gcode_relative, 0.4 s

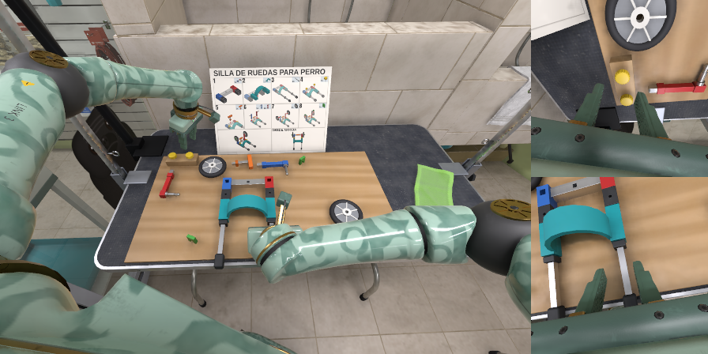R 370 107 87, 52 24 -82, 42 -91 0, 38. L 560 483 111, -1 25 -97, -100 -3 0, 44. Base. Head 22 50. Camera 134 29 599, 59 24 -77, 38 -93 0

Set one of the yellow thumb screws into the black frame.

T1 G91 G1 X6.8 Y1.0 Z-18.2
T2 G91 G1 X-2.4 Y4.0 Z-19.9
